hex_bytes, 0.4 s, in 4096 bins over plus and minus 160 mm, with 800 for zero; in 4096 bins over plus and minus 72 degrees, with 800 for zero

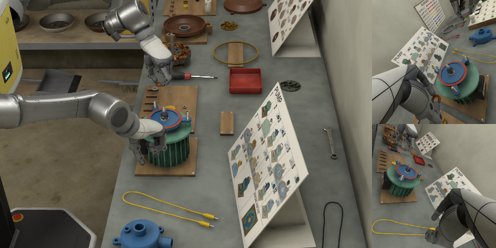R -141 1020 1252, 0 100 0, 75 0 66, 13, tips 15 30 134, 16 71 135, 7 47 81, -11 43 72. L -128 1042 1645, 0 100 0, -74 0 68, 7, tips 17 -35 122, 18 -68 124, 7 -49 68, -11 -46 61. Base. Camera 1246, -2 59 81, 100 4 0

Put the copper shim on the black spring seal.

7F77FC805800800800E02800800800800800800800800800800800800AC54A17FF80080173EFFF800800800800800800800800800800800800800800800
